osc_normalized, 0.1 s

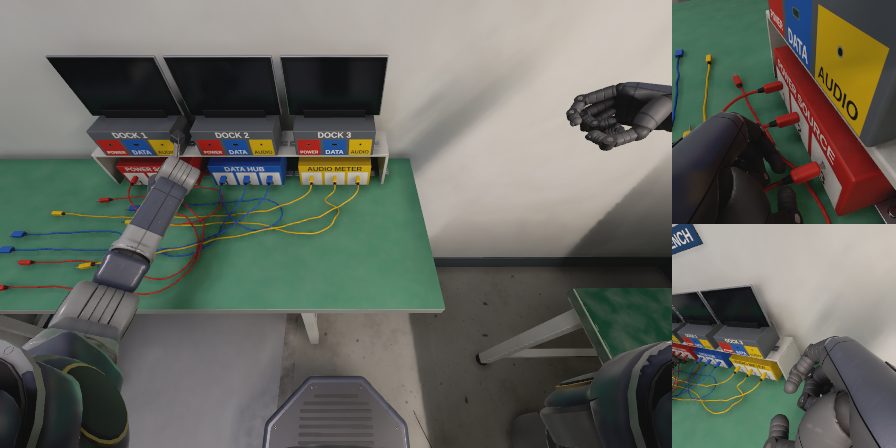R 480 -384 1142, -16 81 -56, 98 20 0, 11, tips 17 29 107, 18 66 108, 6 43 74, -10 40 66, -22 39 60. L 657 456 825, 52 1 -86, 1 -100 0, 5, tips 18 -33 106, 18 -61 108, 6 -43 73, -10 -41 64, -22 -39 58. Base. Head 0 54. Camera 107 -1 1411, 59 0 -81, 0 -100 0

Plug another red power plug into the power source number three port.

[0.000, 0.000, 0.000, 0.000, 0.000, 0.000, 0.76, 0.000, 0.000, 0.000, 0.000, 0.000, 0.000, 0.000, 0.000, 0.000, 0.000, 0.000, 0.000, 0.000, 0.000, 0.000, 0.000, -0.004, 0.001, 0.000, 0.000, 0.000, 1.00, 0.000, -0.016, 0.000, 0.003, 0.014, 0.000, 0.000, 0.000, 0.000, 0.000, 0.006, 0.006, 0.000, 0.000, 0.000, 0.000, 0.000, 0.000, 0.000, 0.000]
